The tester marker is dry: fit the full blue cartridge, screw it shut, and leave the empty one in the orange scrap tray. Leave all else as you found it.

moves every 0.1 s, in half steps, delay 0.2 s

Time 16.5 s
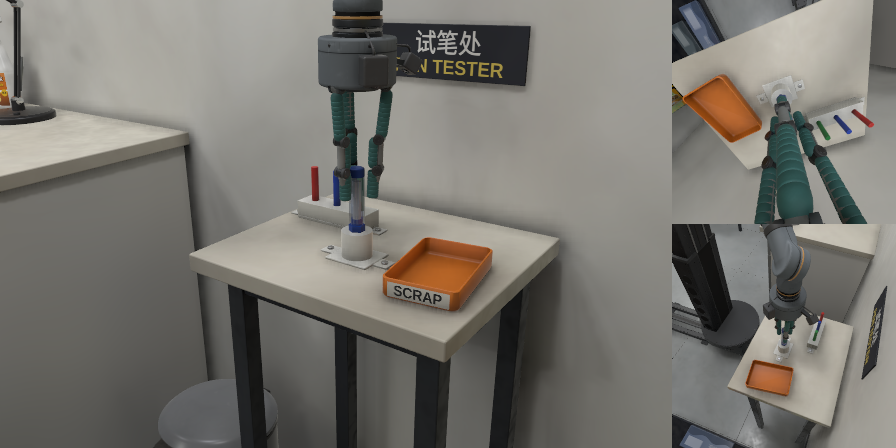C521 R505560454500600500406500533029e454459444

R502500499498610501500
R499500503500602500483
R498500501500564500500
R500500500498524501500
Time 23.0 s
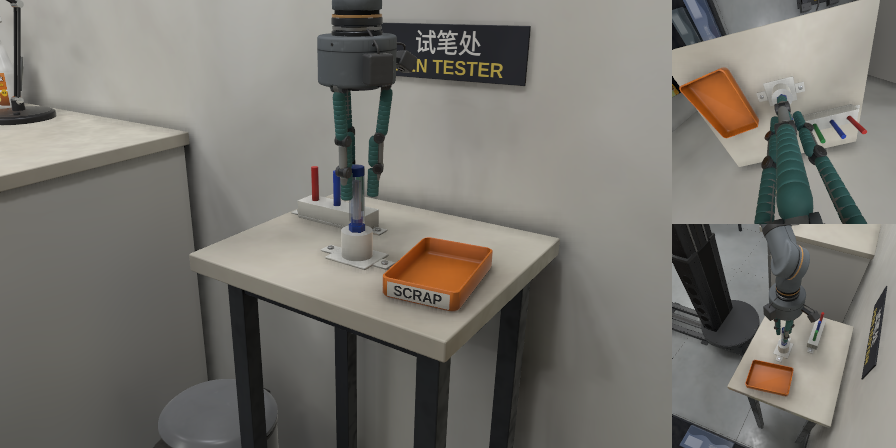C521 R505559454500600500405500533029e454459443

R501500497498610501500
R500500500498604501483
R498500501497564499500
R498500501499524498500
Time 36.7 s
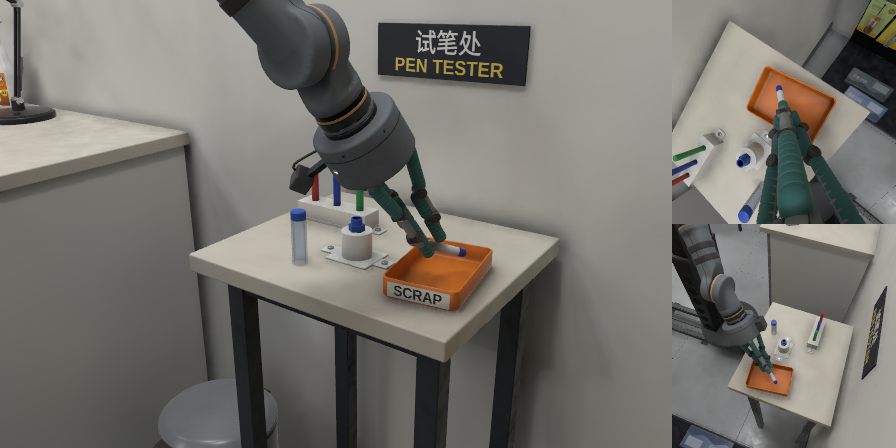C521 R527570432550582529561491421014e445473401

hold
R500508500
R500516500
R500522500
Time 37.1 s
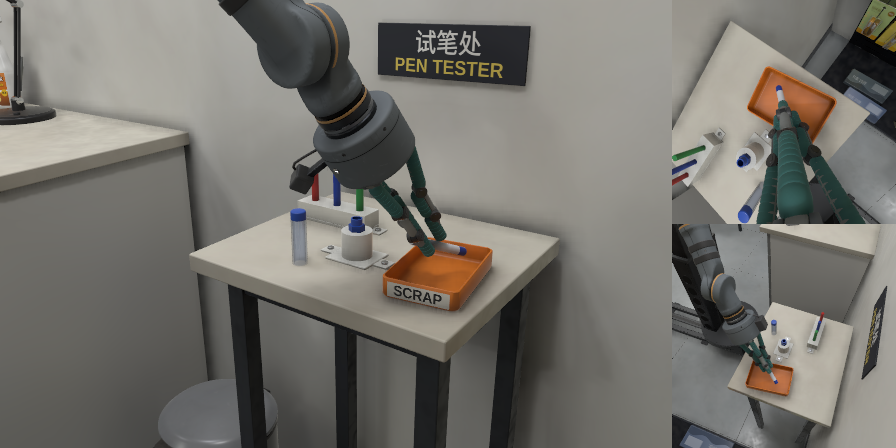C521 R527570432550582529561491421014e445473401

R500522500
R500520500
R500518500
hold
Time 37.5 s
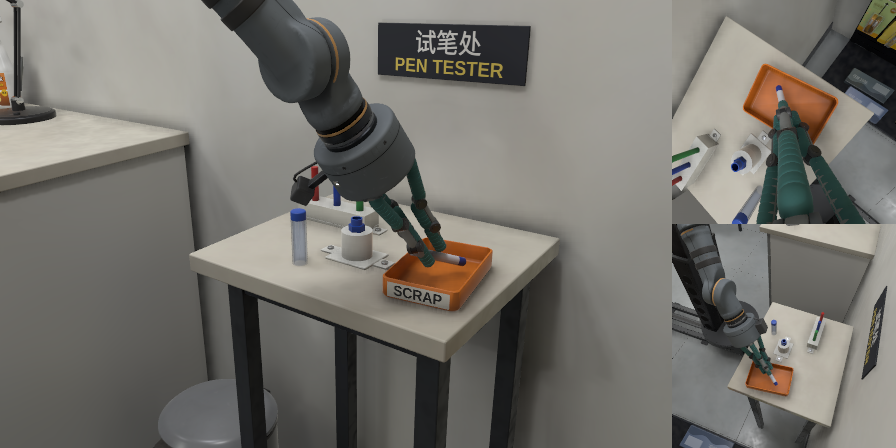C521 R527574432549582529561491421014e446476401

hold
hold
R500500500500500500516
hold
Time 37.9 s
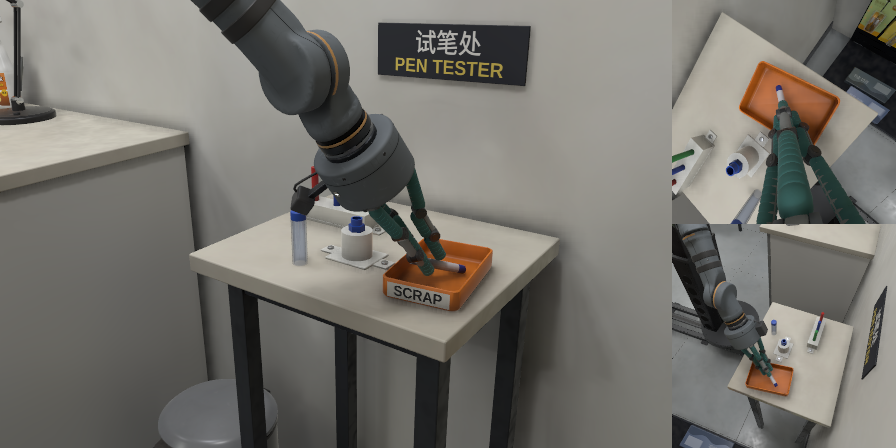C521 R527576432550582529561491421014e446479401

hold
hold
hold
hold
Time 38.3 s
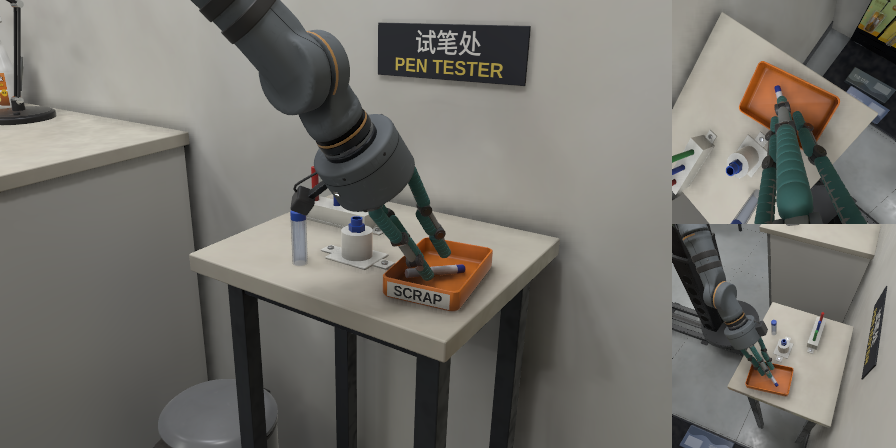C521 R527576432550582529561491421030e446479401

R498496501
R495470503
R490440507
R483416511500498500500
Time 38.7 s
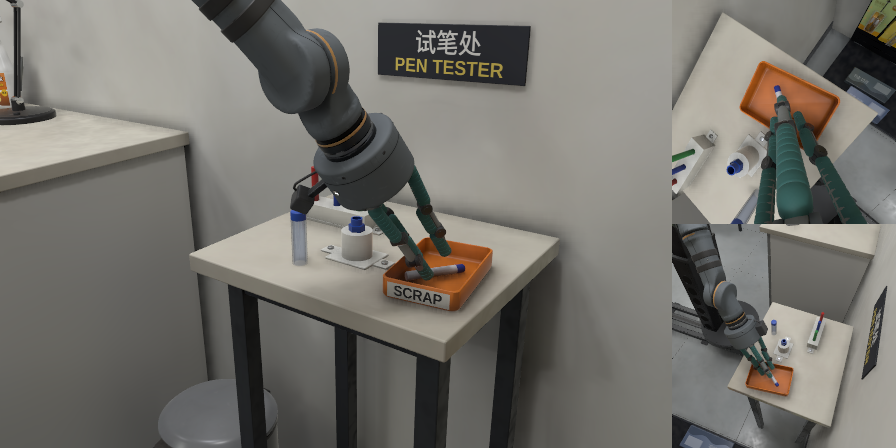C521 R527575432550582529561491421030e446478401

R476408524498494501500
R470424551496486500500
R466450583495476498500
R464474600495470498500
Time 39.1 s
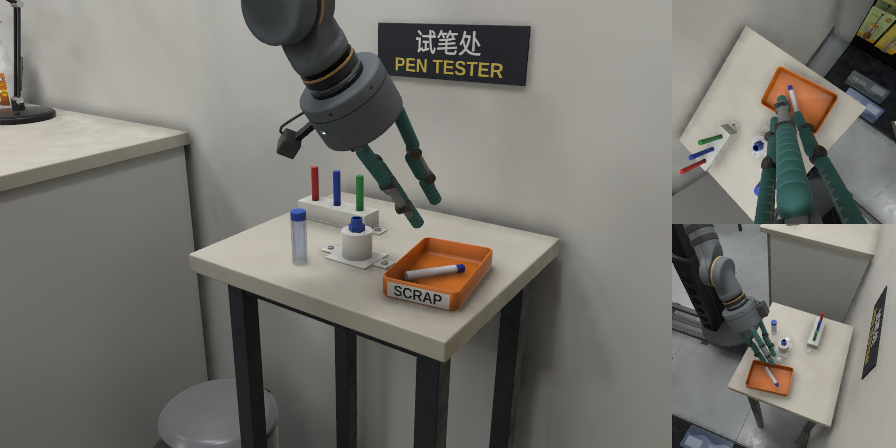C521 R523557436549582530563490423030e442463402

R464486604495468498500
R461494603488468502500e509476570
R461498599481468507500e523460587
R465506588476472515500e531464599
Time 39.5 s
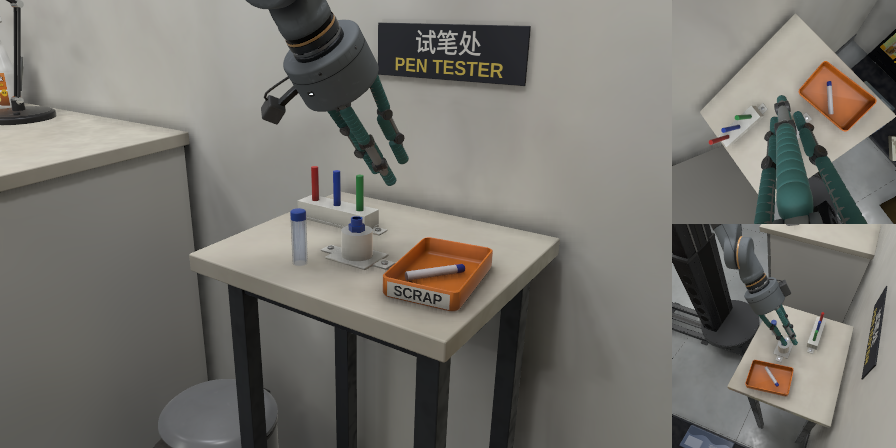C521 R514552457543583536578485440030e439456411

R466514569470476520500e531482603
R469514557466478522500e523502601
R470512551466480522500
R472512550466480522500
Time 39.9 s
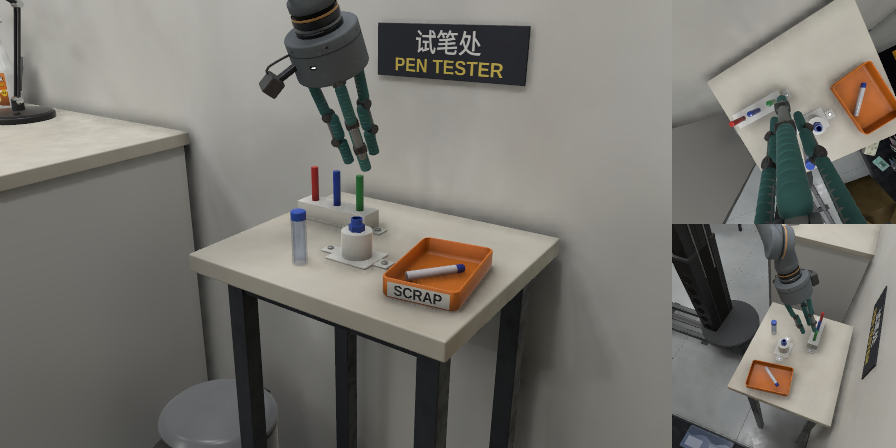C521 R507553475526593527591486461030e445450431

R473512552469480523500
R477510546475482522500
R482508534480486517500
R489504517489492510500
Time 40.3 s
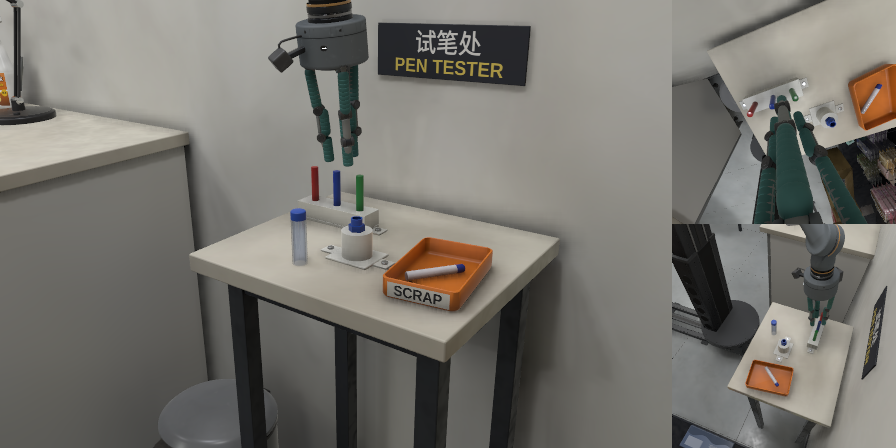C521 R500556487507600507597495478030e448458452

R495502507
hold
hold
R500516500
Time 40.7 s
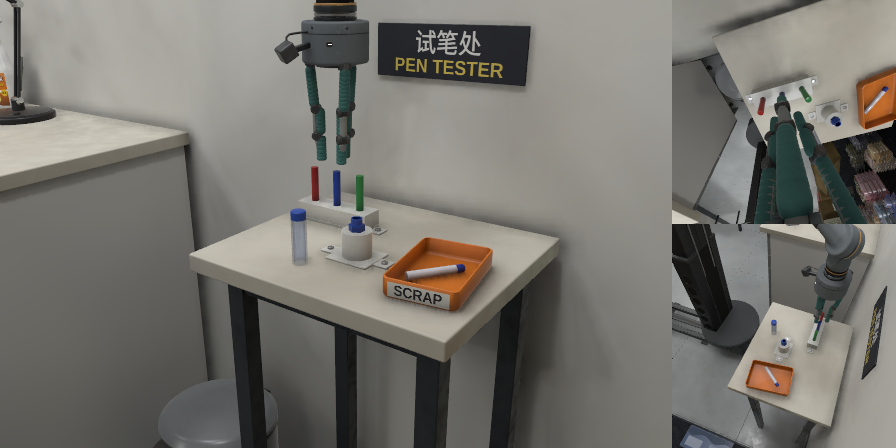C521 R498556490500600500599500483030e449468461

R501534502
R501550502
R503554501
R503550501
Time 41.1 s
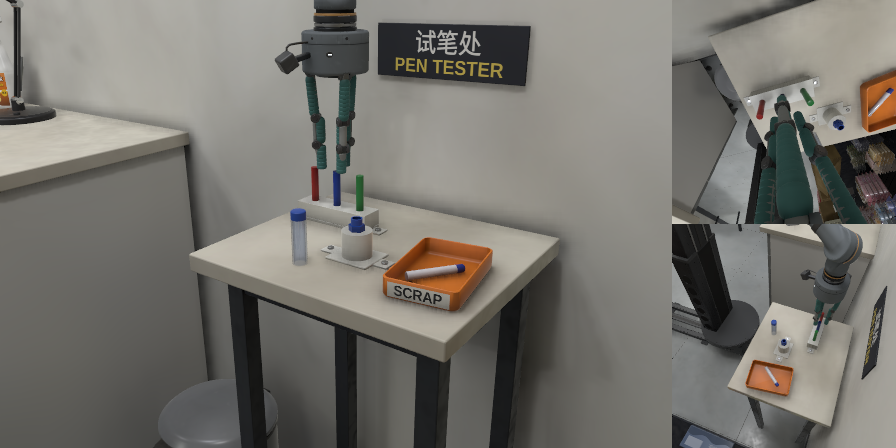C521 R498561490500600500599500483030e449470461

R500538500
R501522502
hold
R500500500
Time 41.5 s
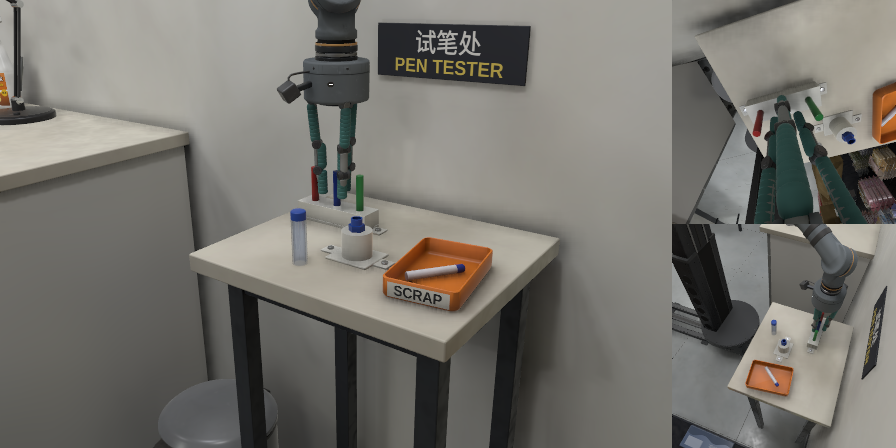C521 R498571490500600500599500483030e450478462

R500498500500500500477
hold
R500500500
hold
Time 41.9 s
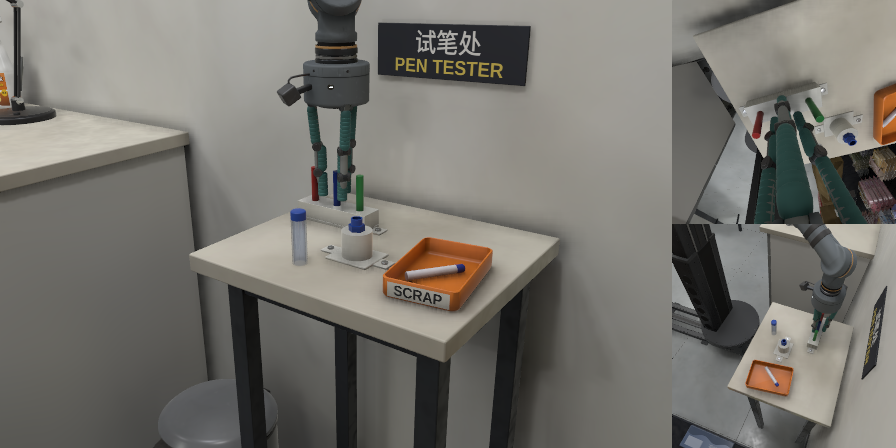C521 R499571490500600500599500483028e450478462

hold
hold
hold
R500500500500500500496
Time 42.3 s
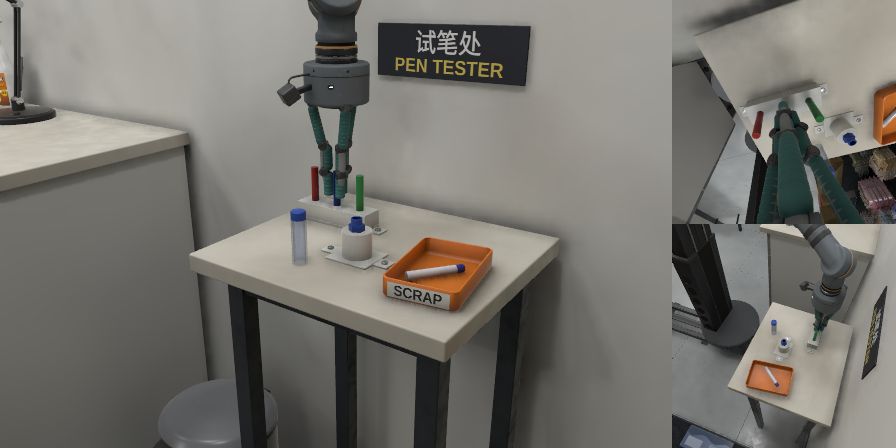C521 R499571490500600500599500483011e450478462

R500500500500500500504
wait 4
R500484500
R500466500
R500452500
R501444497
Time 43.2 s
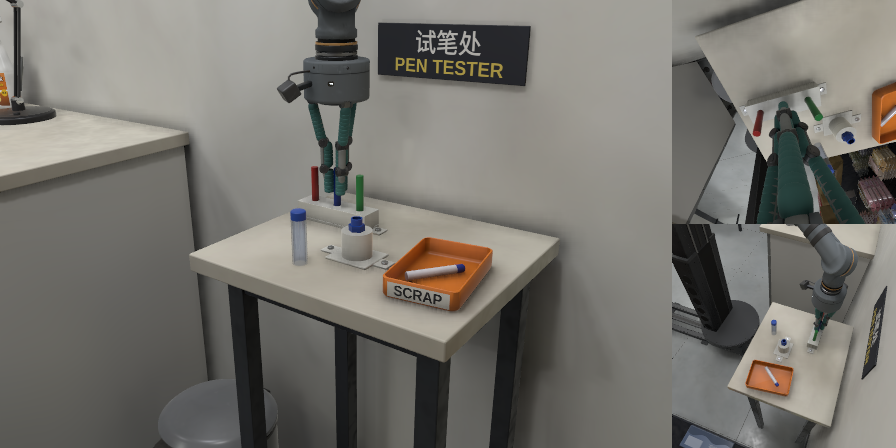C521 R499569490500600501599500483011e450477462

R502436483
R506436463
R510458436
R512484415
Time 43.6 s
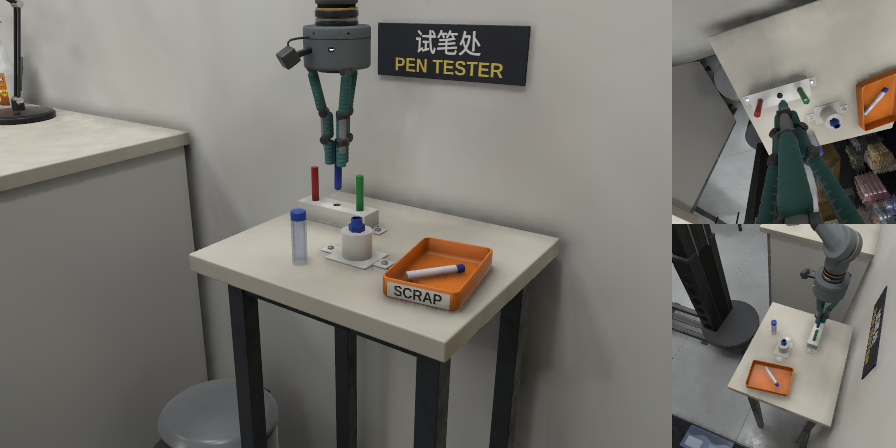C521 R499556488501600501599500483011e450468461

R517498406
R517502408e512482435
R515502411e510488436
R514504414
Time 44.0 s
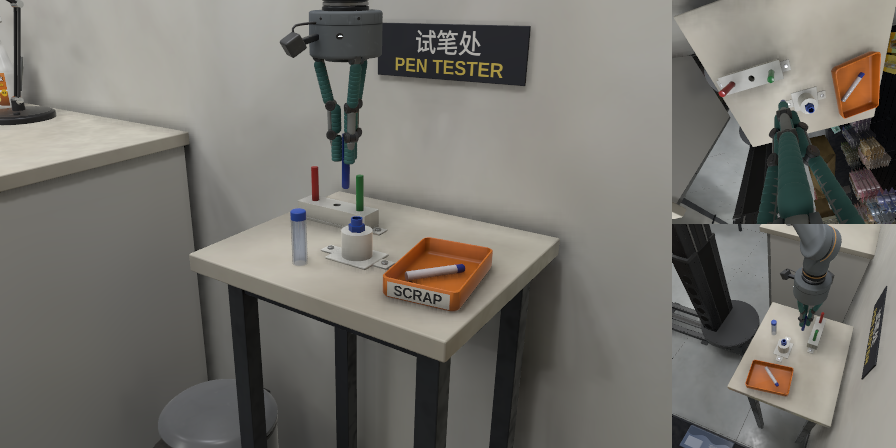C521 R503553467500600501599500483011e452458446

R509516439
R504524469
R503518492
R502506499
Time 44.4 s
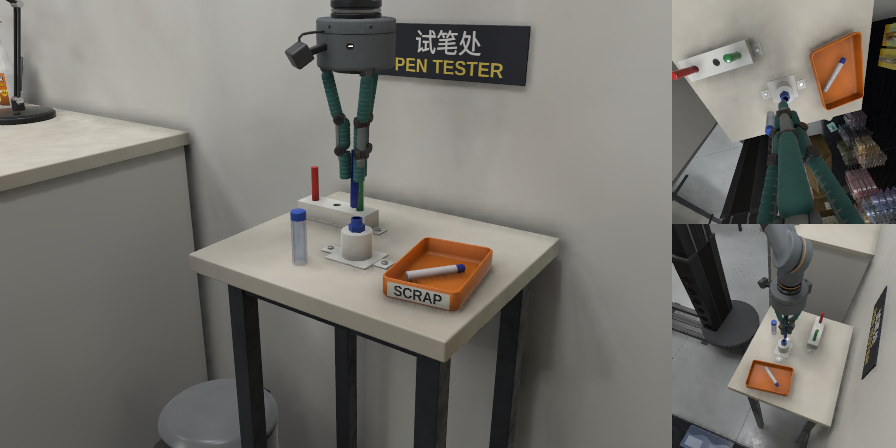C521 R505556454500600501599500483011e454458437

hold
hold
hold
hold
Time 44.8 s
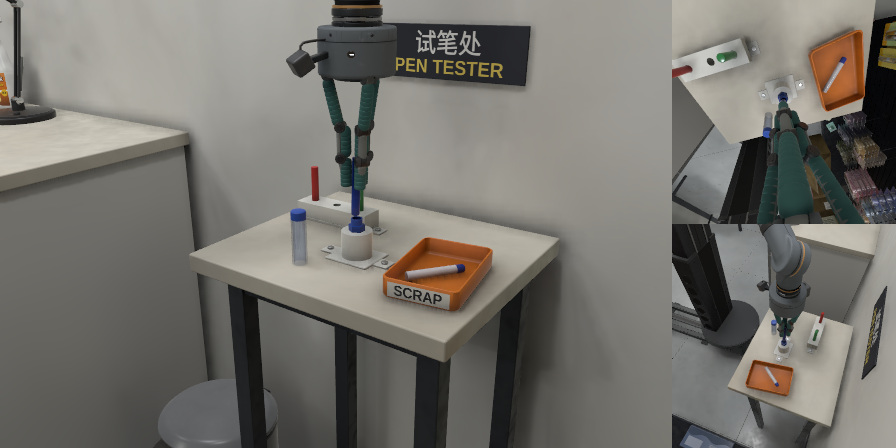C521 R505556454500600500599500483011e454458437

R503502501
R503506501
R502508499
R500510500
R500510500
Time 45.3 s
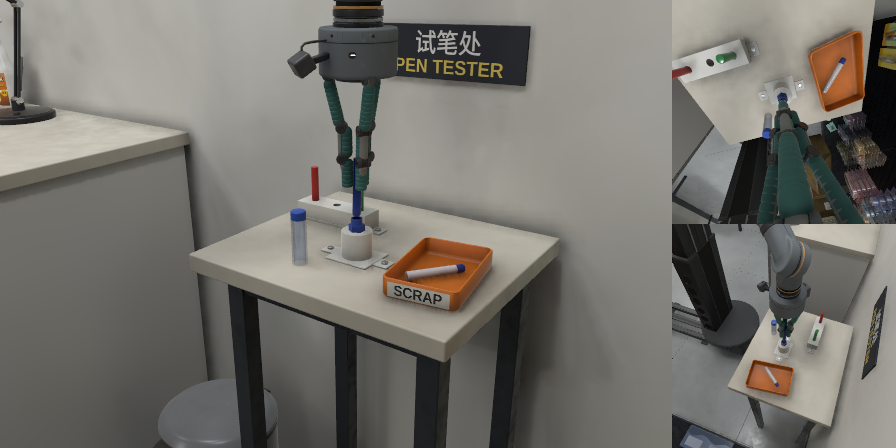C521 R505557454500600500599500483011e455459437

R500510500
R500510500
R500510500
R500510500
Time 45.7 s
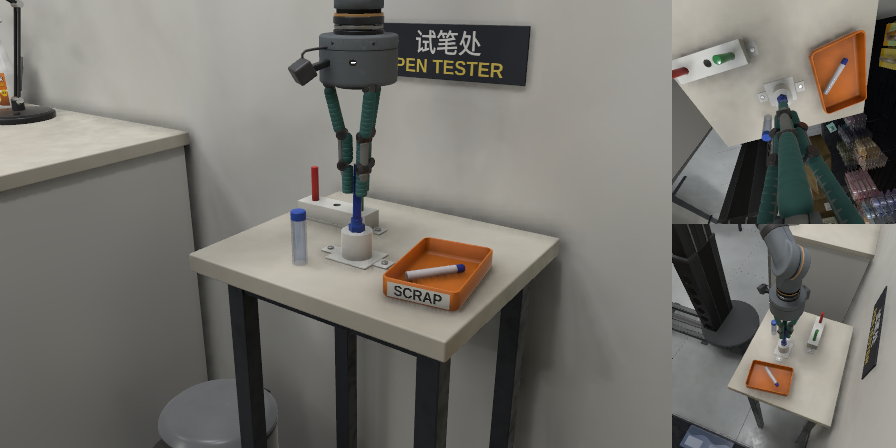C521 R506559454500600500599500483011e455461437

R500510500
R500510500
R500510500
R500510500
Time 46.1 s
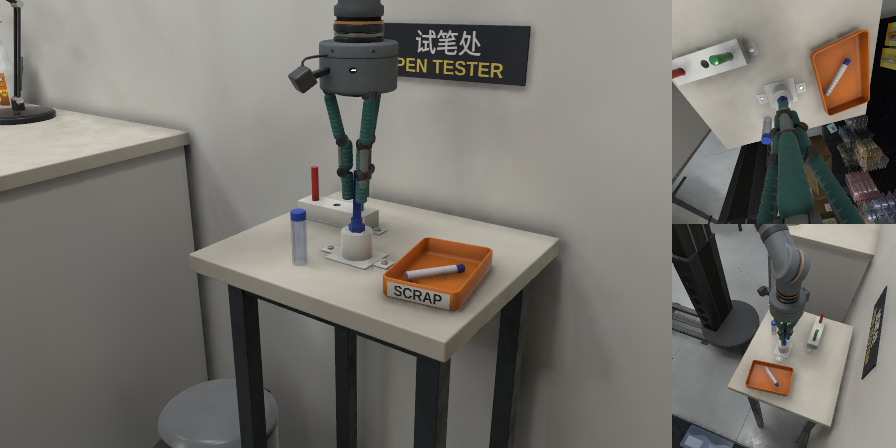C521 R506562454500600500599500483011e455462437

R500510500
R501510502
R501510502
R500508500
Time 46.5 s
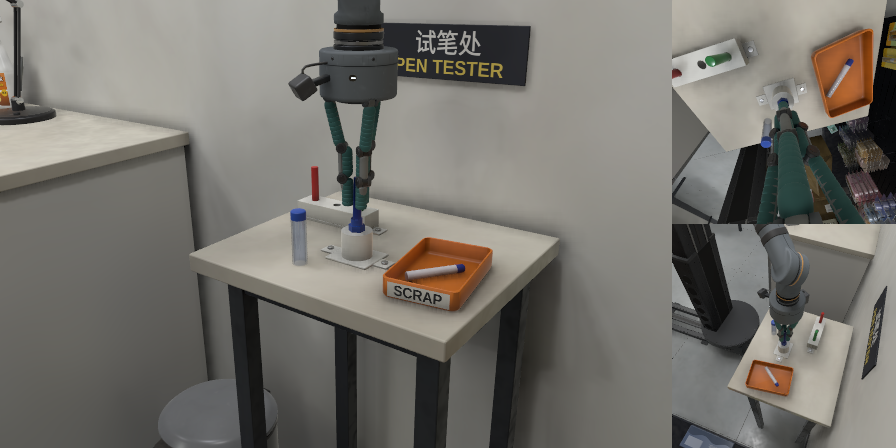C521 R505564454500600500599500483011e456463437

R500500500
hold
hold
hold
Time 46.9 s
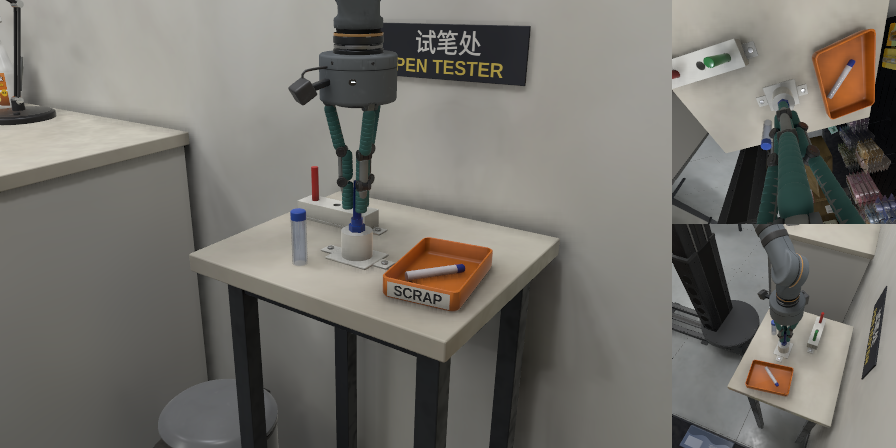C521 R505565454500600500599500483011e456464437

hold
hold
R500500500500500500523
hold
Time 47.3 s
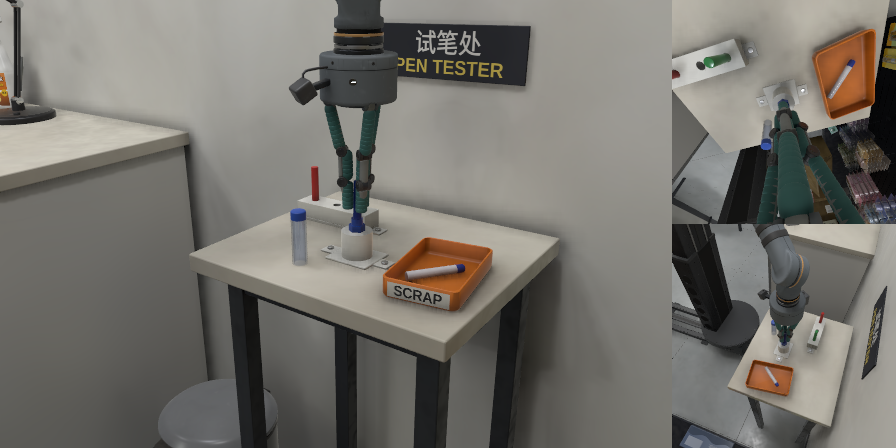C521 R506565454500600500599500483011e456464437

hold
hold
hold
hold
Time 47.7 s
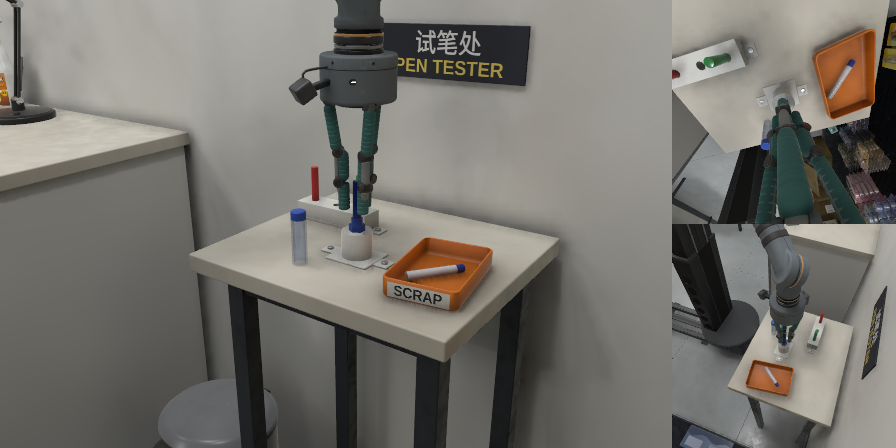C521 R506565454500600500599500483030e456464437

hold
R500488500
R500470500
R500452500
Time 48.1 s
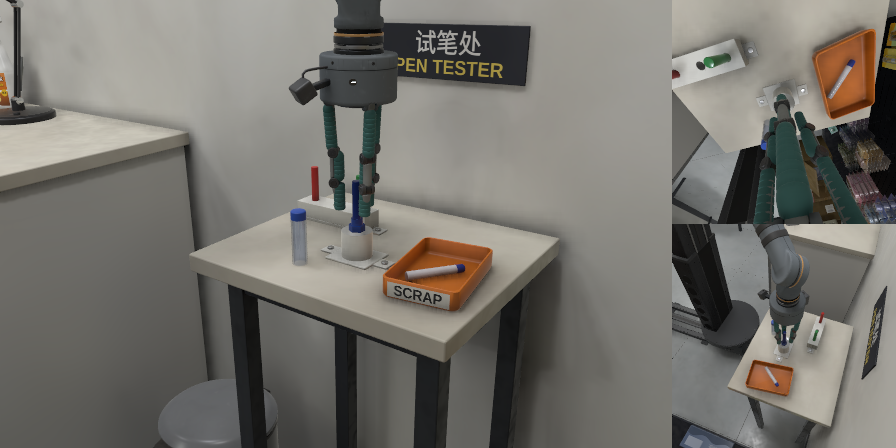C521 R506565454500600500599500483034e456464437

R499442498500500500506
R478446496500492500500
R443462489498478501500
R421488482498470501500
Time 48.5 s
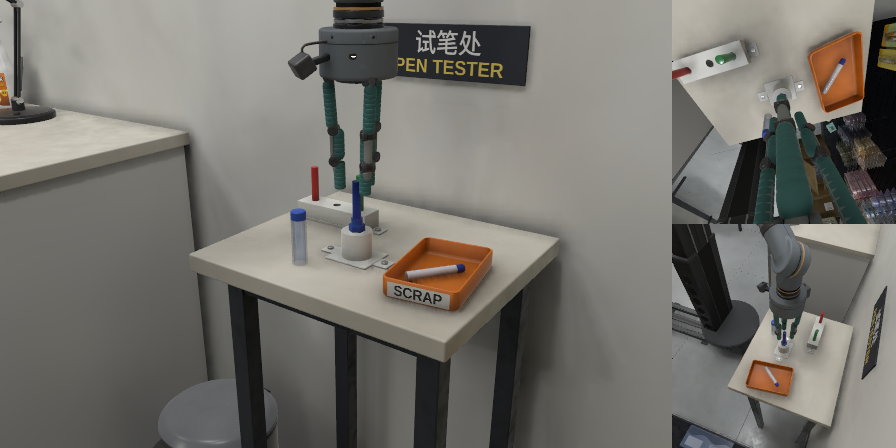C521 R505554454501600500599499484038e453454436

R418514481500466500500
R436534486501472502500
R457544491499482503500
R478536496499490503500
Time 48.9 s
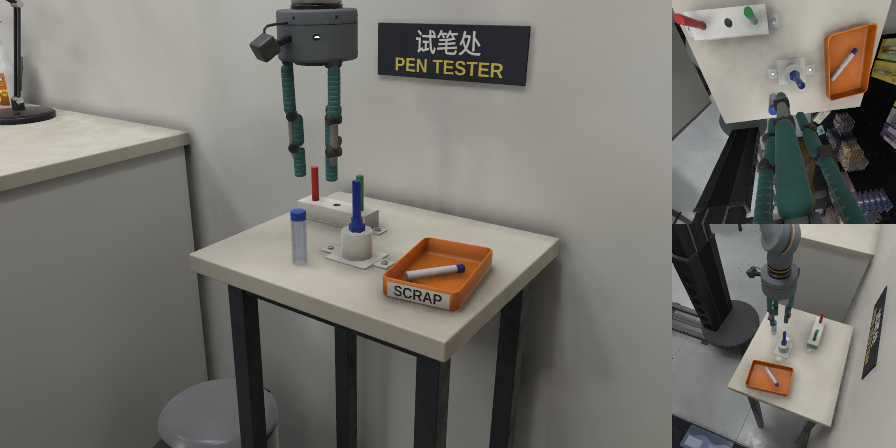C521 R491552451501600500600499504040e446444433

hold
hold
R500500500
hold
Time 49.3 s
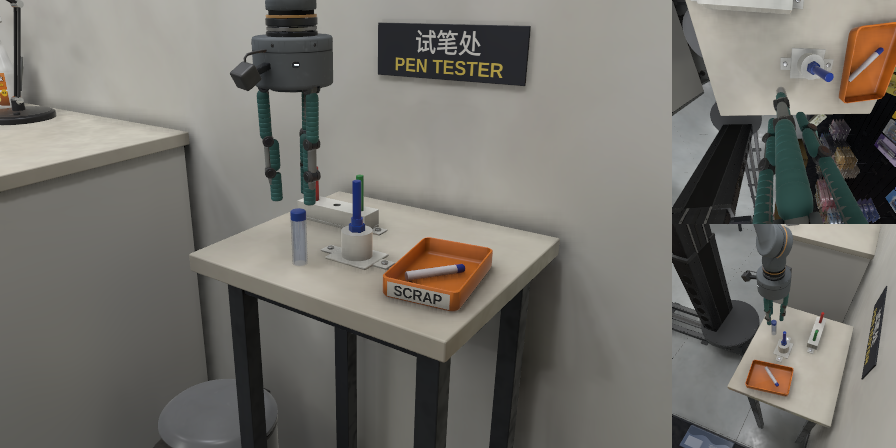C521 R485559450501600500599500513040e446444433

R500504500500500500496
R500518500
R500534500
R500548500
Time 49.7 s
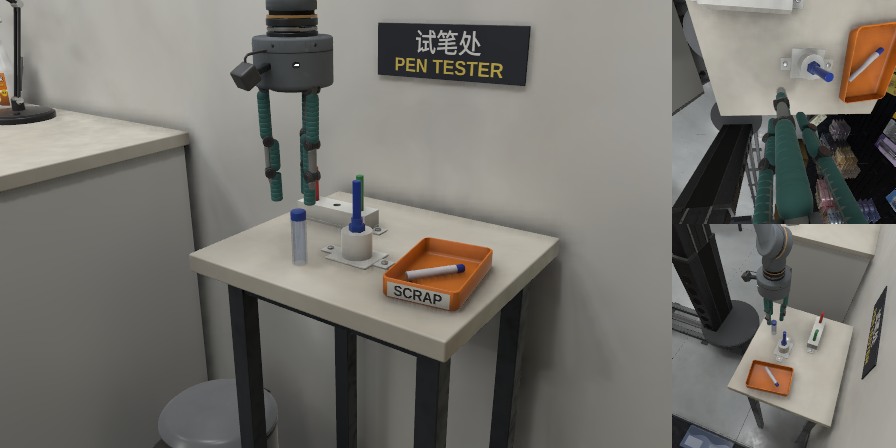C521 R485559450500600500599500513039e446445433

R501552502
R500548500
R500538500
R500520500
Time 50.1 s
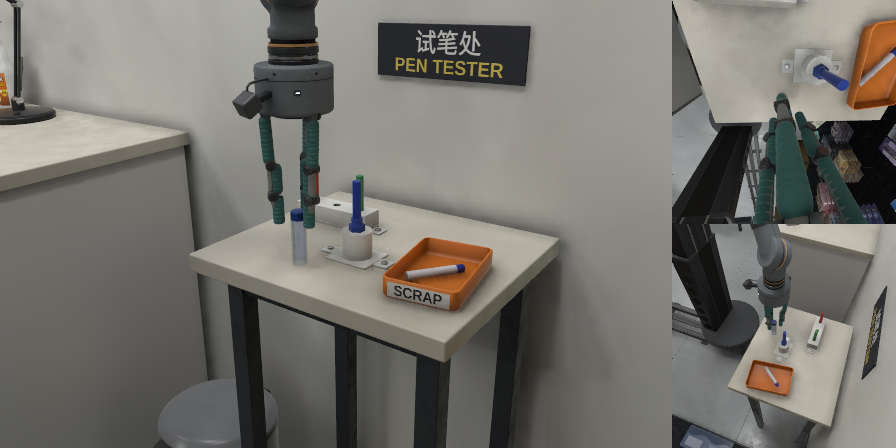C521 R485569450500600500599500513036e449451435

hold
hold
R499500498500500500476
hold
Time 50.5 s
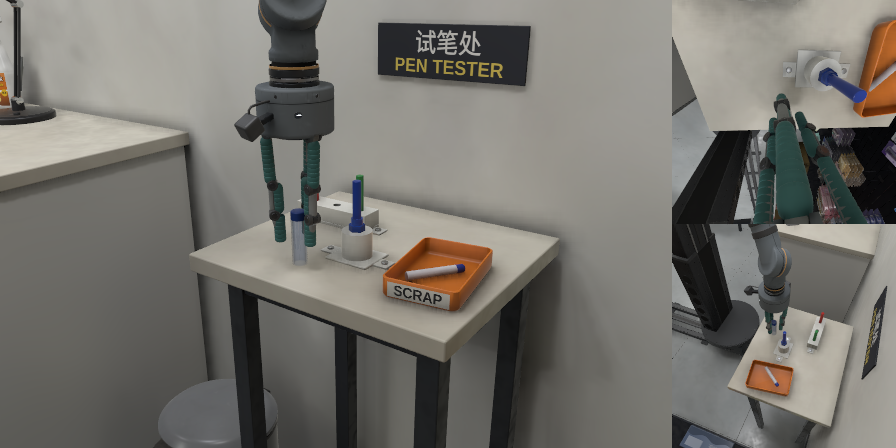C521 R485574450500600500599500513036e451455436

R500500500
hold
hold
hold
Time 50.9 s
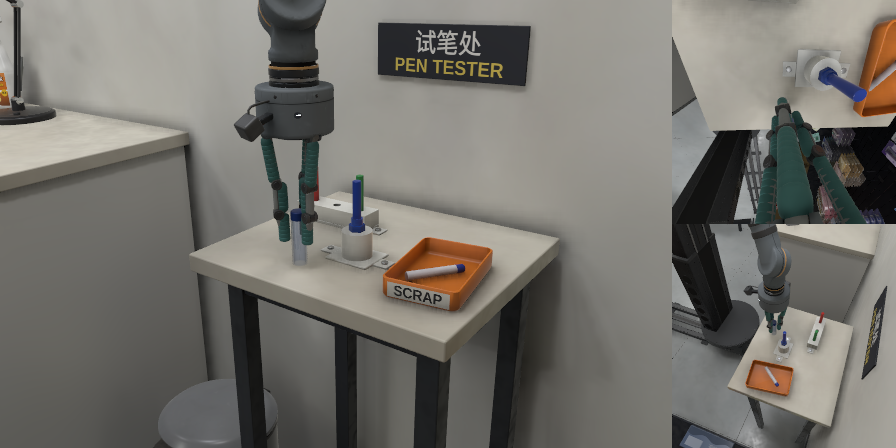C521 R485574450500600500599500513021e451455436

hold
hold
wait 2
R500480500
R502458499500496500500
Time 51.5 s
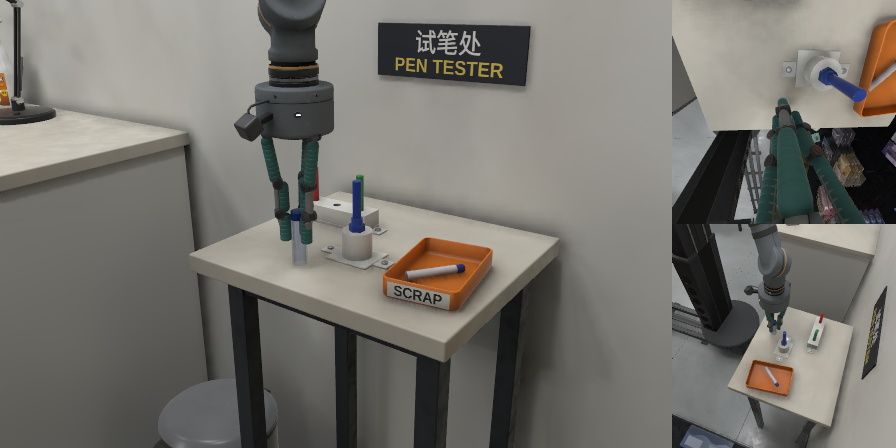C521 R485574450500600500599500513020e451455436

R504440500501482502500
R508430503501470502500
R511426503500464500500
R511428503500462500500
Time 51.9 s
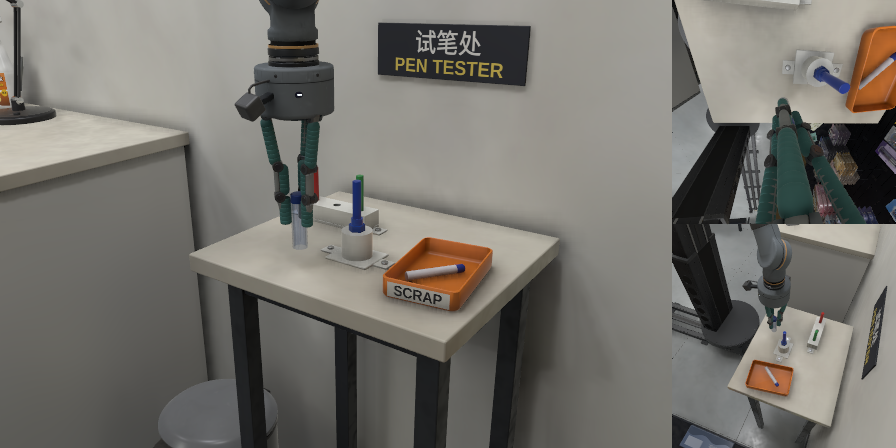C521 R486564450500600500598500522020e447447434

R510432502498462501500
R513436503498462501500
R521448505500462500500
R528462506501464502500
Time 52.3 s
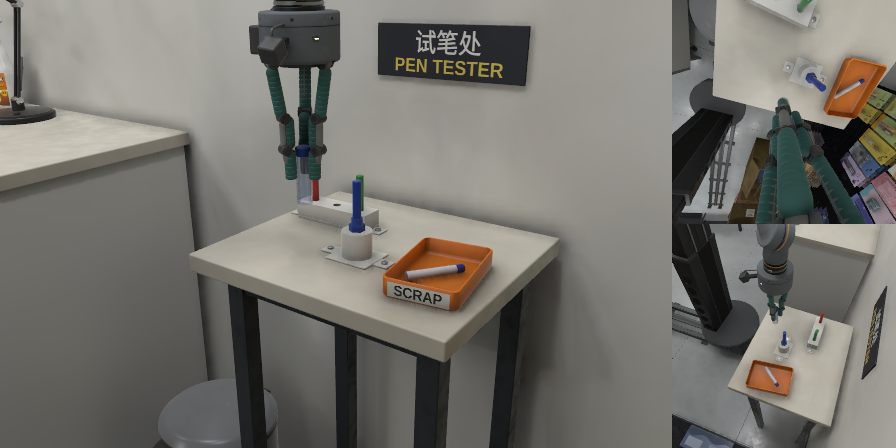C521 R488550450500600500589499545020e444441432

R535478507501464502500
R540490508500462500500
R548496509499462498500
R548502509500464500500
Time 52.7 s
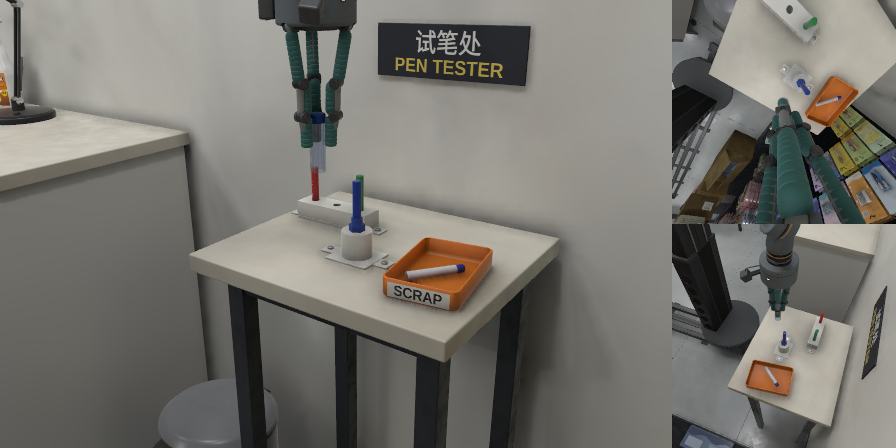C521 R494540452499600500571500571020e446442433

R540514508500468500500
R532522506501476497500
R520520503501486497500
R507516501
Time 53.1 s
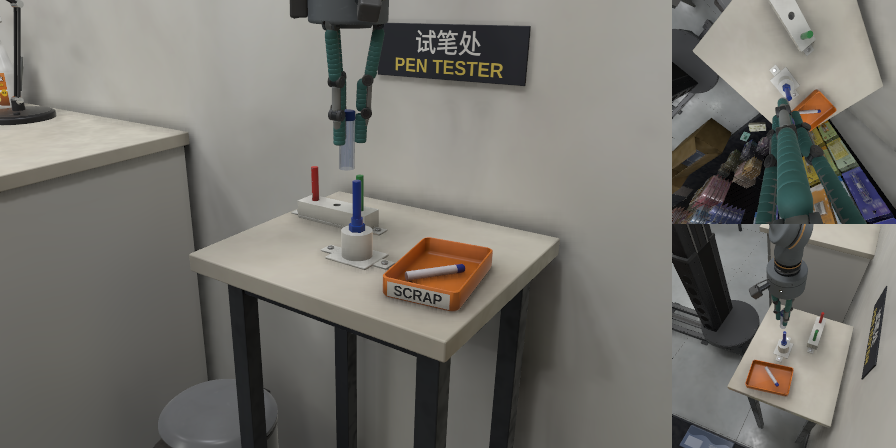C521 R504542453499600500550501586020e452452436

R501512502
R498510501
R500506500
hold
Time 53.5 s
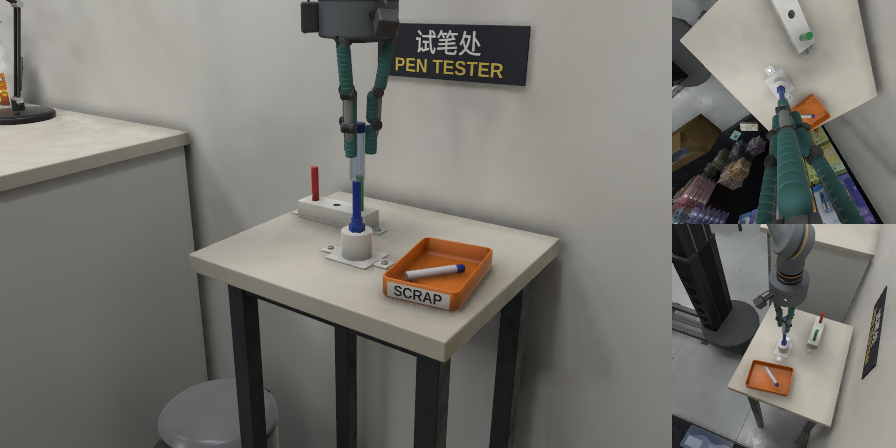C521 R505545454500600500547500588020e452453436

hold
hold
R500512500500496500500
R500528500500494500500
